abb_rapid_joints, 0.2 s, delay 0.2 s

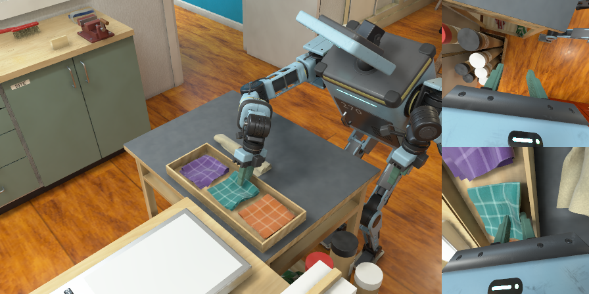R joints 116 12 -69 70 60 -93 141, 680 -72 883, 34 0 -94, -94 0 -34, 22. L joints 139 69 -77 112 -66 106 -41, 432 330 1011, -1 -17 -99, -100 1 1, 49. Torso joints 308. Base. Camera 1403 745 1890, -48 -62 -62, -76 65 -6
T_ROB_R: MoveAbsJ [115.6,12.5,-69.1,69.6,59.8,-92.8,141.3], vmax, fine, tool0;
T_ROB_R: g_MoveTo 22.0;
T_ROB_L: MoveAbsJ [139.5,68.5,-77.5,111.6,-66.2,105.7,-40.8], vmax, fine, tool0;
T_ROB_L: g_MoveTo 49.3;
Set_torso [307.7];
Set_base [0.0,0.0,0.0];

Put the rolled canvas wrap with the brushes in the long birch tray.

T_ROB_R: MoveAbsJ [117.1,12.5,-67.9,70.3,60.7,-95.2,141.5], vmax, fine, tool0;
